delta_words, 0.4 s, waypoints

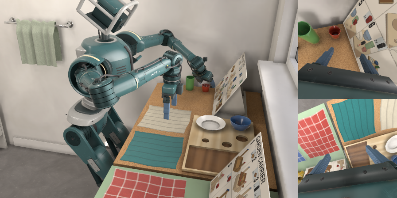R 88 589 1091, 0 100 0, 31 0 95, 110. L 351 746 1708, 41 79 46, 73 1 -68, 82. Base. Camera 1616, 0 45 90, 100 0 0

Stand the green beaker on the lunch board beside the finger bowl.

R right 0 L left 52 up 11 away 160 tipaway 1 ccw 17 tipright 1 B500500500
